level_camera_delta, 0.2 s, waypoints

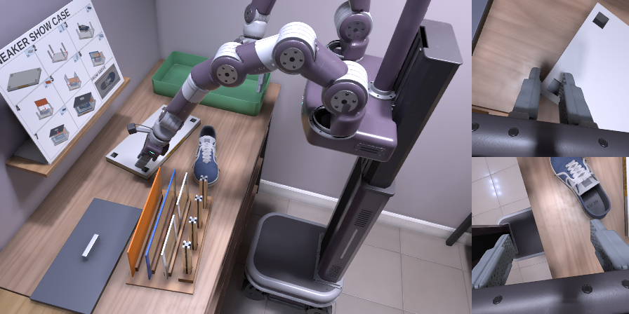R 80 713 1031, -10 90 -42, -92 7 38, 94. L -249 907 845, -50 86 2, 4 0 100, 26. Base. Camera 993, 5 71 70, 100 -7 0

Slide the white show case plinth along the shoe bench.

R500500500500500500500 L500501500500500500506
